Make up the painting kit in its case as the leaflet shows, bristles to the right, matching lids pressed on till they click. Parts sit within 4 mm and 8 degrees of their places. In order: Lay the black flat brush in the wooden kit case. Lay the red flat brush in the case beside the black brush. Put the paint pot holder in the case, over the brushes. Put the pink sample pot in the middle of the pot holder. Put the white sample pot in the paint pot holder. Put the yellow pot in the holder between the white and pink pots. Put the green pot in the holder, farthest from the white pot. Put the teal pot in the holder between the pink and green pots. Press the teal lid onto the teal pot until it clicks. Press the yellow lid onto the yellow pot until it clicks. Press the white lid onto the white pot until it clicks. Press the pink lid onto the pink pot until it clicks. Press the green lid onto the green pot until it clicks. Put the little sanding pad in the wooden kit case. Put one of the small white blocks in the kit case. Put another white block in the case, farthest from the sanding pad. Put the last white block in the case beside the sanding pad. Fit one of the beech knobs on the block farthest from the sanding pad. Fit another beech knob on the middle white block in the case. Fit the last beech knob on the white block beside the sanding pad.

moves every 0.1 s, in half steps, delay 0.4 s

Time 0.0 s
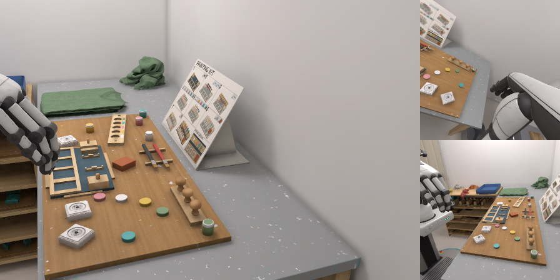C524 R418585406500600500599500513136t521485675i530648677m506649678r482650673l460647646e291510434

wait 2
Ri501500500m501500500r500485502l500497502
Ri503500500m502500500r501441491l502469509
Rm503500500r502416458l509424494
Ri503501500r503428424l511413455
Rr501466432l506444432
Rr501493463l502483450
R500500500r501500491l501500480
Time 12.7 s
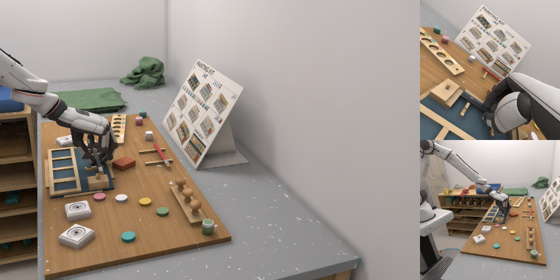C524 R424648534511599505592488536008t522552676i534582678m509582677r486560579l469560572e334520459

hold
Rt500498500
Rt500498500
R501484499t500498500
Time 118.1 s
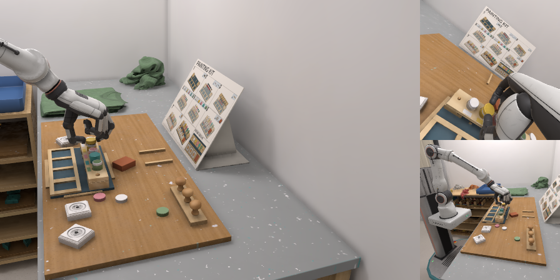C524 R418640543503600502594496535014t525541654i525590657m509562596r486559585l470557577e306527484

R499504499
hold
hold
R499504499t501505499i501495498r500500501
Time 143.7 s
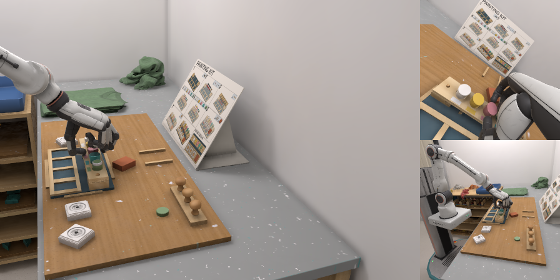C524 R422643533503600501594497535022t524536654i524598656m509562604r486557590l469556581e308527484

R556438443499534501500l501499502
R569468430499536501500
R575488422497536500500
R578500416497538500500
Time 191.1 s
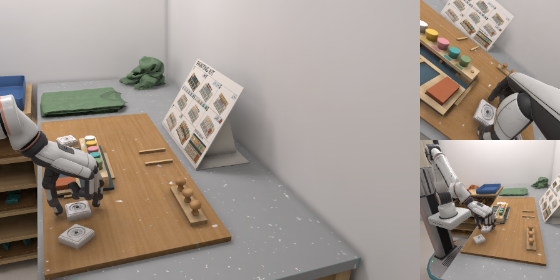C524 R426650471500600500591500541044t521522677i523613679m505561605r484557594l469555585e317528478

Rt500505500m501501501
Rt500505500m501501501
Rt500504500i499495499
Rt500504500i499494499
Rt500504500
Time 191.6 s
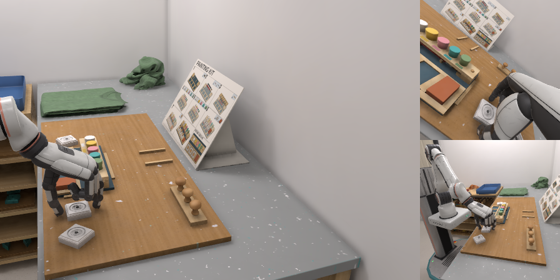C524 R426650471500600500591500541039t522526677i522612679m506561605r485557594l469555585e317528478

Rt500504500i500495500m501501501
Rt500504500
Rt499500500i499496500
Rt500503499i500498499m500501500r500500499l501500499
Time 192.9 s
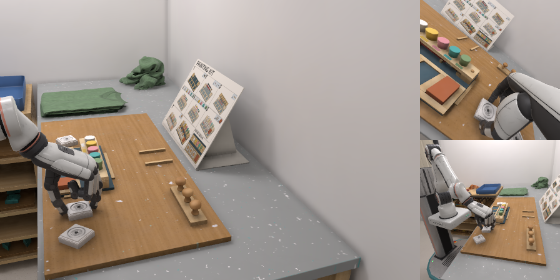C524 R426649471500600500591500541029t521533676i522606678m509562599r486557588l470557580e317528478

R497478506m500501496r500501496l500501497
R493458513
R480448536500502500500m500502498r499502498l500501498
R467452563
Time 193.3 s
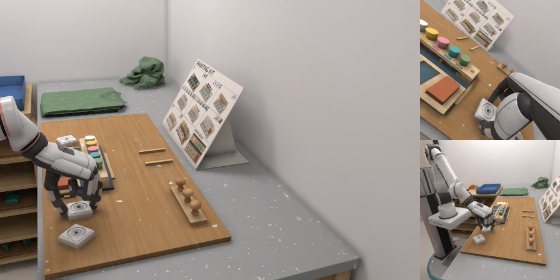C524 R426649471500600500591500541029t521533677i522606678m509562594r486558584l470558576e317528478

R459466581500502500500
R456480590500502500500
R453490593500502500500
R453494593501502501500
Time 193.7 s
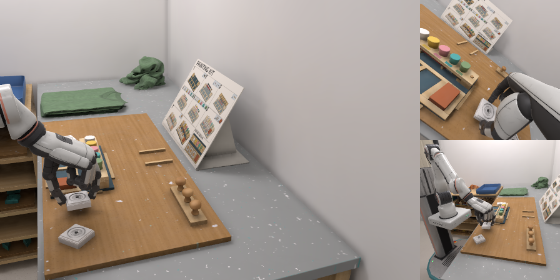C524 R424641477501600500592499540030t521533677i522606678m509563590r486560580l469559573e306527481

R455498591501502501500
R453500593501502501500
R453500593503504500500
R453504593
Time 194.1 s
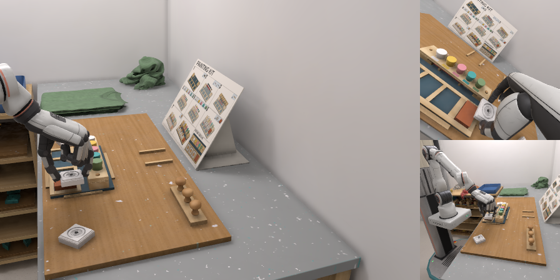C524 R414637496501600499593499538030t521533677i522606678m509564590r485560580l469560573e292527482

R455510588
R459518581503502503500
R468528565
R480532539
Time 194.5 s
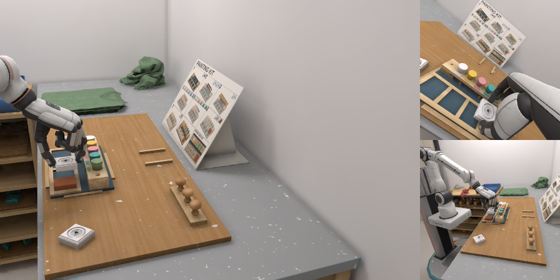C524 R403638519501600499593499536030t521533677i522606678m509564590r485560580l469560573e285529477

R490522518
hold
hold
hold
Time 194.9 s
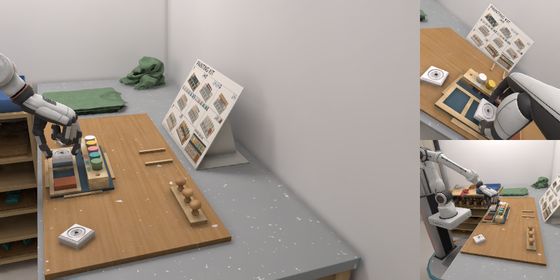C524 R397642532501600499594500535030t521533677i522606678m509564590r485560580l469560573e288528474

R499502499
R500506500501502499500
R500508500500502497500
R499510499
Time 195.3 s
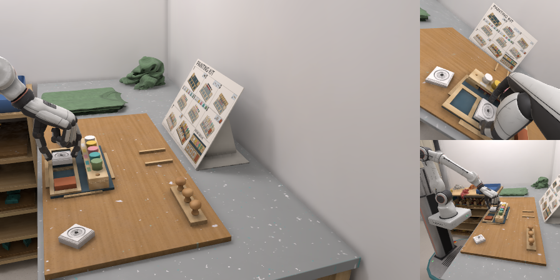C524 R396644534500600500594500535030t521533677i522606678m509564590r485560580l469560573e289528474

R499508499
R500508500
R500506500
R500498500
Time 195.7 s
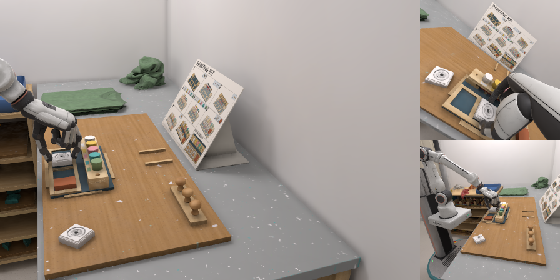C524 R396646534501600500594499534030t521533677i522606678m509564590r485560580l469560573e289528475

hold
hold
hold
hold
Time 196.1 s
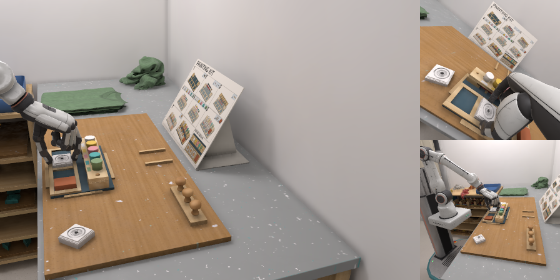C524 R396647534501600500594499534030t521533676i522606678m509564590r485560580l469560573e290528475

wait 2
R499498499t503511498m500500499r500501499
R499494499
hold
R501498499
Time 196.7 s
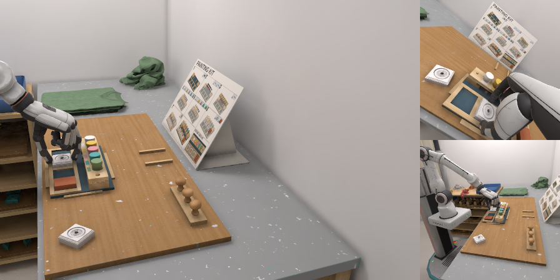C524 R396647534501600500594499534030t521533677i522606678m509564590r485560580l469560573e290528475

R500504497
R500508497
hold
R500498500t500510498
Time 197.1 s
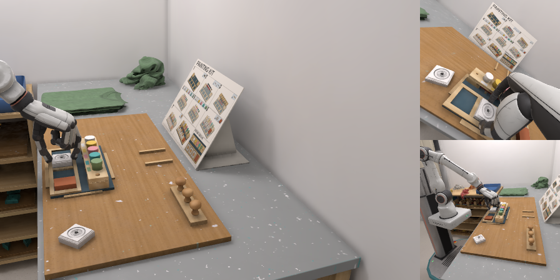C524 R396646534501600500594499534030t523533677i522606678m509564589r486561580l469560572e289528475

hold
R500500497
hold
hold
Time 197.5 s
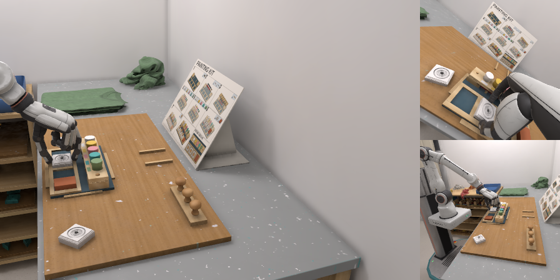C524 R396647534501600501594499534030t523533676i522606678m509564589r486561580l469560572e290528475

hold
hold
R500498500
R500494500
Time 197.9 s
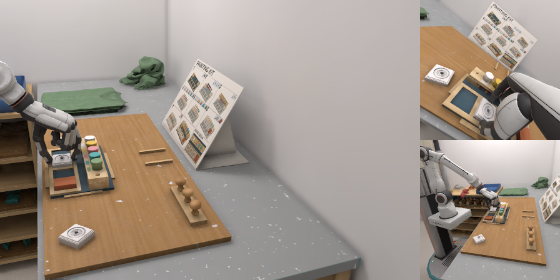C524 R396647534501600501594499534030t522533676i522606678m509564589r486561580l469560572e290528475

R499494499500498500500
R500498497500496500500
R500502497500496500500
R501504499
R501504499
hold
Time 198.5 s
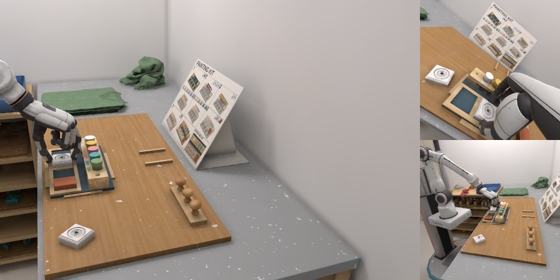C524 R396646534501600500594499535030t522533676i522606678m509564589r486561580l469560572e289528475

R499500499
hold
hold
hold
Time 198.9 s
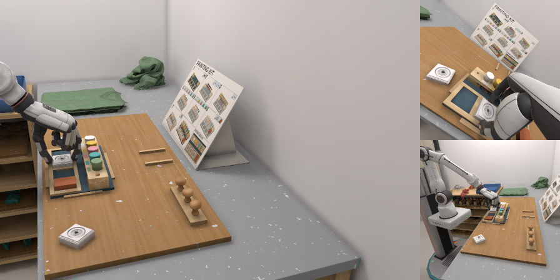C524 R396647533501600500593499536030t522533676i522606678m509564589r486561580l469560572e290528475

R499498499499500499500
R499498499494502497500
R500498500492502497500
hold
R500500500
hold
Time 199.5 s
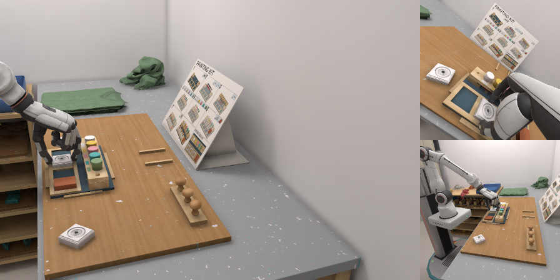C524 R396647533502600499593498536030t522533676i522606678m509564589r486561580l469560572e290528475

hold
R501500499
Rt500508499i501492499
Rt500503500i500497500
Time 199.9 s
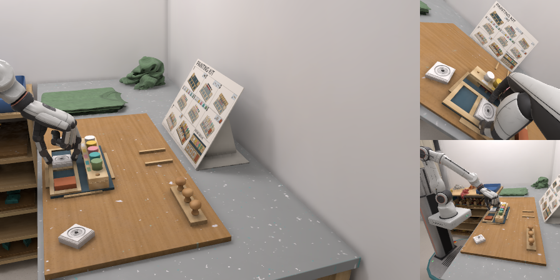C524 R396647533503600496593499536031t522533676i522606678m509564589r486561580l469560572e290528475

Rt500499500i500501500
Rt500499500i500502500
Rt500499500i500503500
Rt500498500
R500500500
Ri500499500m500500501r500500501l500500501
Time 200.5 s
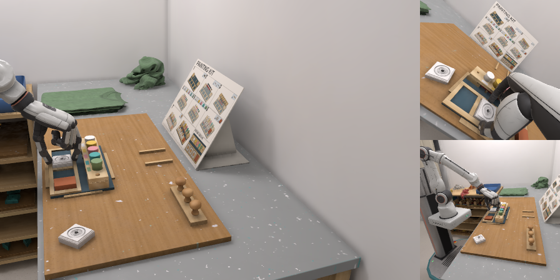C524 R396647533503600496593499536033t522531677i522607678m509564589r486561580l469560572e290528475

R500496500t500496500i500498500m500499507r500500504l500500504
R500478500m500497510r500499506l501497507
R498458507t500496500i500501500m500497511r500497510l501498504
R491452537500494500500t500494500i500504500m500500509l501497507
R484458566501486501500m500501506r500499503
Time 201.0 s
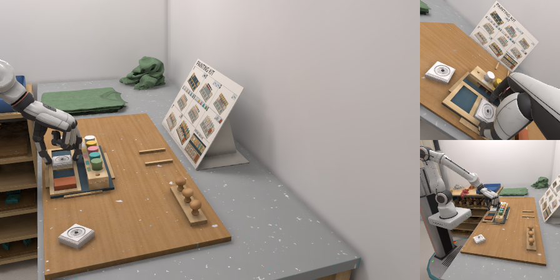C524 R396647534503600496593499536035t522529677i522608678m509563591r486561581l468560574e291528475

R480474586503482503500m500501504r500500503l501499505
R477488594503480503500
R477498600504476504500l501500502
R477504597506476503500r500499502
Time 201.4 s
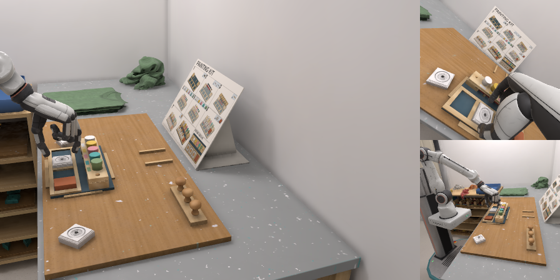C524 R395639539503600496592498539040t522524677i522610678m509561602r486558590l469556581e289528472

R479514593506478503500
R478522586506480503500
R485532562506488503500
R490536535506494503500
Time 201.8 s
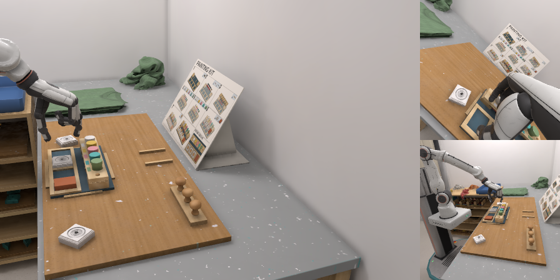C524 R391636559502600498585500553044t522521677i522611678m509562605r486558592l470556584e297527477

R494526514
R497508503
hold
hold
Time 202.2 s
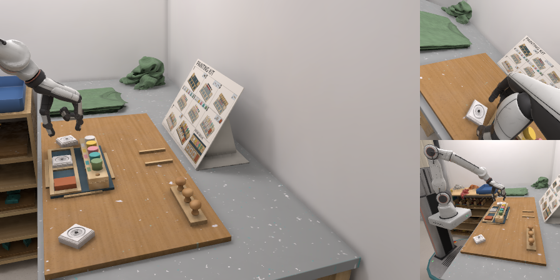C524 R387642576501600499578500562044t522521677i522611678m509562605r486557594l470556585e305527485

R500510497
R499520499
R499526499
R499522499
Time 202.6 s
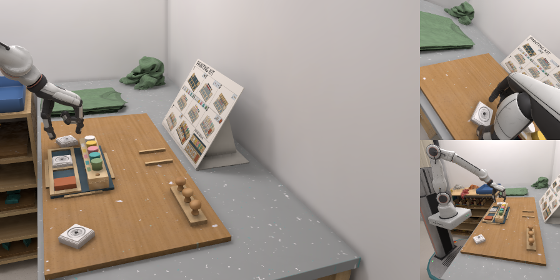C524 R387644577500600501578500563044t522521677i522611678m509562605r486557594l470556585e306527485

R500512497
hold
hold
Rt500504500i500497500
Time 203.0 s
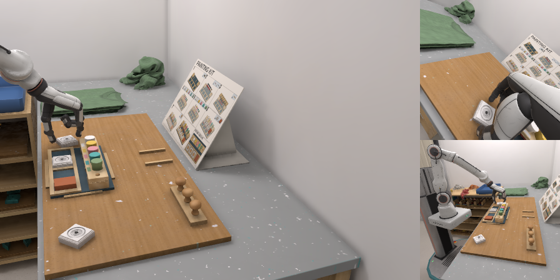C524 R386649577500600501578500563044t522521677i522611678m509562605r486557594l470556585e308527488

Rt500506500i500495500
hold
Rt499505500i499495500
Rt499505500i499495500
Ri500495500
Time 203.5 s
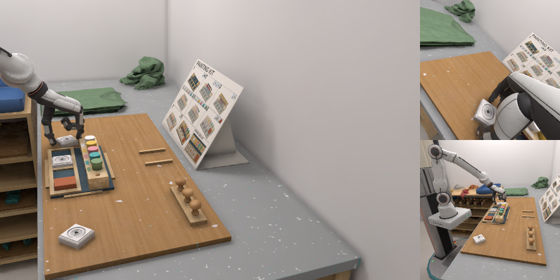C524 R386649577500600501578499563042t522523677i522610678m509562605r486557594l470556585e308527488

Rt500501500i500499500
Rt501504499i501495499r500500499l500500499
Rt501508498i501491498m500500496r500500496l500500496
Rt501512498i501487498l501500496
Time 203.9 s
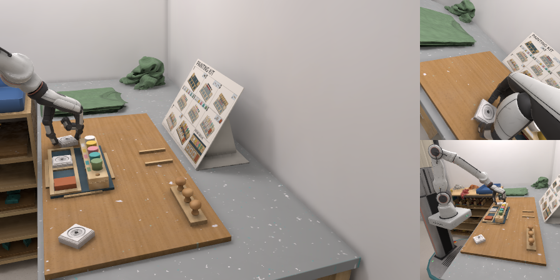C524 R386649577500600501578499563033t521529677i521604678m509562605r486557594l470556585e308527488

Ri501489498m500500495r500500496l501501496
Rm500500495r500500496l501501496
Rr500500496
Rm500500496r500501496l501501497
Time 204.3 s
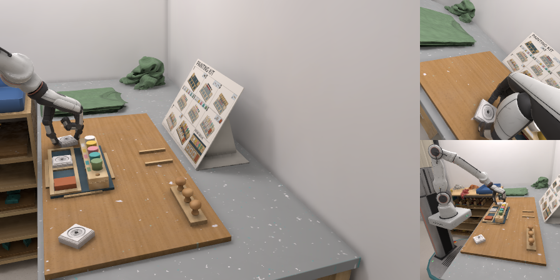C524 R386649577500600501578499563031t522529676i521603678m509562601r486557590l470556581e308527488

Rm500500496r500501496l500501497
hold
Rm500500496r499501496l500501497
Rm500500496l500501497
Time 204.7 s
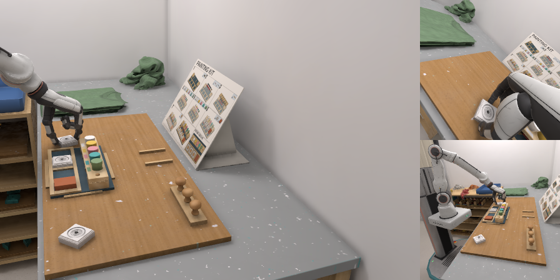C524 R386649577500600501578499563031t522529677i521602678m509562596r486557585l470557577e308527488

R500498497
Rm500502498r500502498l500501498
hold
hold
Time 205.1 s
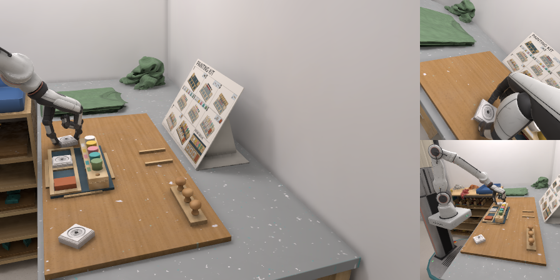C524 R386649577500600501578499563031t522529677i521602678m509562592r486558581l469558574e308527488

R500480497
R500460492500502500500
R503442475500512500500
R506442452500522500500
R511458431500526500500
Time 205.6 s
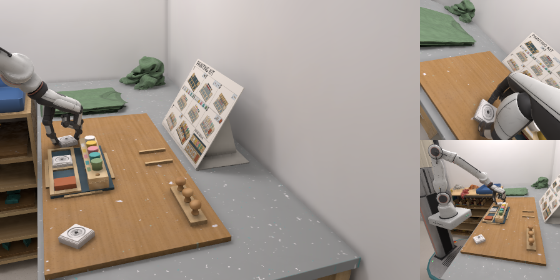C524 R386649577500600501578500563032t522529677i521602678m509564590r486560580l469559572e307527487

R515482415497528500500
R514506414497528500500
R512522421497526500500
R508534445497516500500
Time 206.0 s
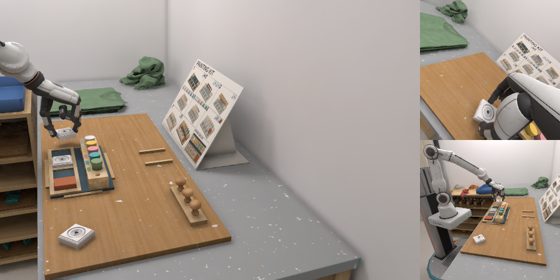C524 R388638570500600502584499554032t522529677i521602678m509564590r486560580l469559572e299527478

R505536470497506500500
R502524487
hold
hold
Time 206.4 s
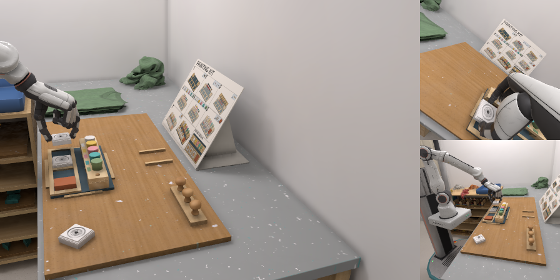C524 R390641552500600502593499536032t522529677i521602678m509564590r486560580l469559572e294527474

hold
R501500499
R501504499
R500508497499502499500
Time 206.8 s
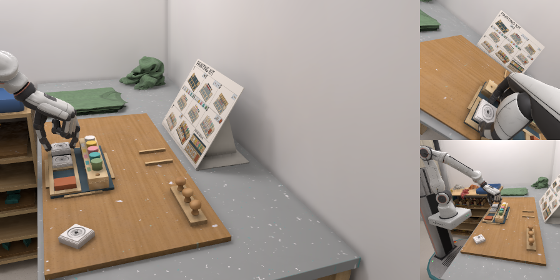C524 R390644551500600501593500536032t522529677i521602678m509564590r486560580l469559572e295527475

R500510497
R500508497
R500508497
R499506499
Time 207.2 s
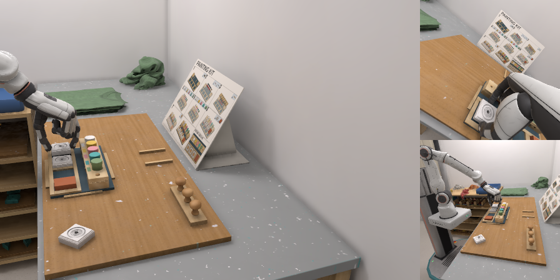C524 R391645551500600500594500535032t522529677i521602678m509564590r486560580l469559572e296527476

R499504499
R500498497
hold
hold
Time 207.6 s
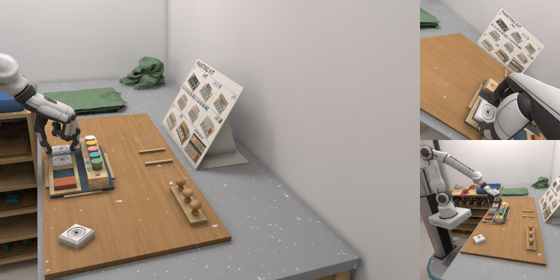C524 R391647551501600500594499535032t522529677i522602678m509564590r486560580l469559572e297527476

hold
hold
hold
hold
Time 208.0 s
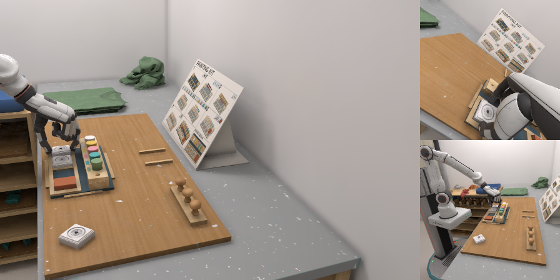C524 R391647551501600500594499535032t522529677i522603678m509564590r486560580l469559572e296527476

hold
R500496497
R499494499
R499496501
R499500501
R500504500
R499506499
R500506497
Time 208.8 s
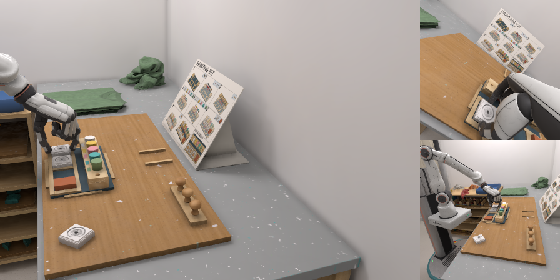C524 R390646551501600500594499535032t522529677i522602678m509564590r486560580l469559572e296527476

R499498499
hold
hold
hold
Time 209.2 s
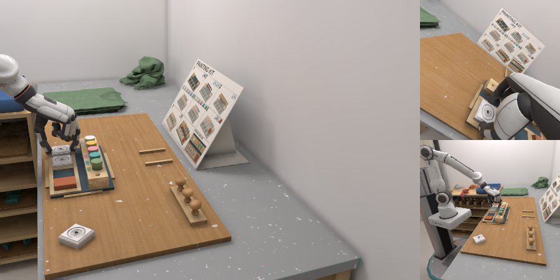C524 R390647551501600500594499535032t522529677i521602678m509564590r486560580l469559572e297527476

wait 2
Rt500509499i501492499m500500499r500501500
Rt500504500i500497500
Rt500499500i500501500m500500501r500499500
Rt500499500i500501500m500500501r500499500
R500500497t500498500i500502500
Rt500498500i500502500
hold
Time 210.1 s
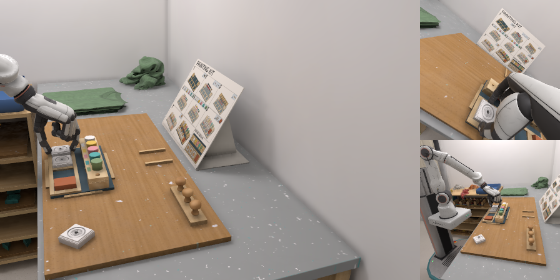C524 R390647551501600500594499535033t522529677i521603678m509564589r486560580l469559572e296527476

Rm500499505r500499503l500499502
R500496500i500501500m500498510r500498509l501497508
R501478499m500498511l500498506
R503456492t500499500i500502500m500500508r500499505
R510442468500498500500t500495500i500505500m500500505r500500503l501498504
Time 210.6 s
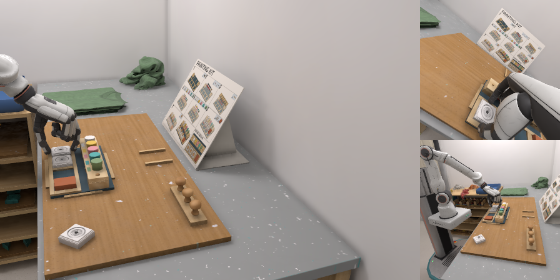C524 R390647551501600500594499535037t521526677i521606678m509564590r486560580l469559572e296527476

R522440442500494500500m500500504r500500503l502498504
R528458431500490500500l501499505
R526478432499488501500r499500503
R525488434499486501500r499500503
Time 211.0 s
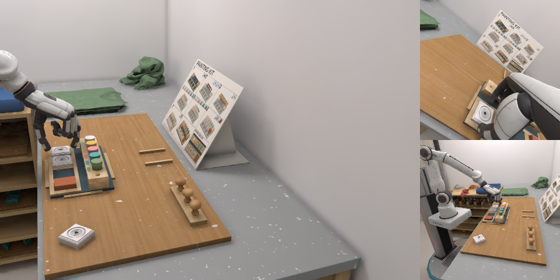C524 R391641550501600500594499535037t522526677i521607678m509562602r486557588l469557578e292528473

R526492435500486500500l500500501
R526496435499486499500r500500501
R526498435499486499500
R529498433500484500500
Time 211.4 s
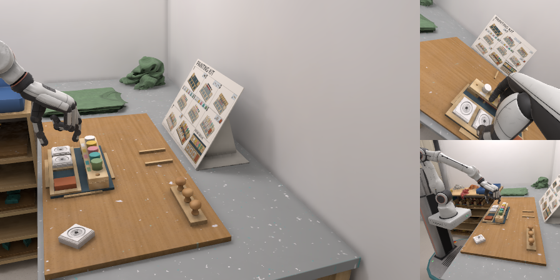C524 R396633535501600500591499542044t522521677i521611678m509562605r486557592l470555584e284529473

R531498425499482501500
R531500423497482500500
R535500413499480499500
R538502404499478501500
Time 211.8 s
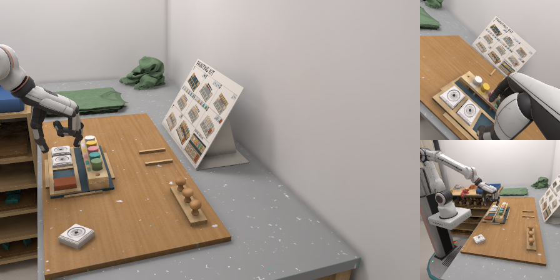C524 R402632521501600501586499551044t522521677i521611678m509562605r486557594l469555584e284529478

R541502399499478501500
R541502399497478500500
R541500399497476500500
R540502400499476501500
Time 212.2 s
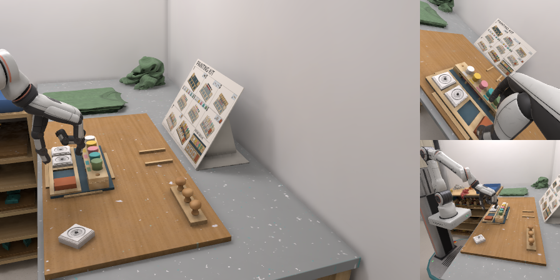C524 R409632504501600501577499563044t522521677i521611678m509562605r486557594l469555584e294527483

R540502400497478503500
R540504400497478503500
R540506400499478501500
R540514400499478501500
